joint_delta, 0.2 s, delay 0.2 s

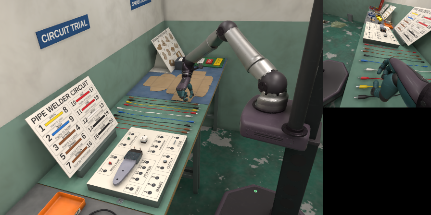R joints 33 62 11 68 23 79 -107, 515 -137 856, -34 8 -94, 21 98 1, 10, tips 18 29 106, 18 65 107, 6 43 74, -10 40 66, -21 39 60. Torso joints 684. Base. Camera -59 1083 1591, 46 -73 -50, -86 -50 -7

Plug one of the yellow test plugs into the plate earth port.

R500535490486501483480500t500499500i500500500m500500500r500500500l500500500 B500500500
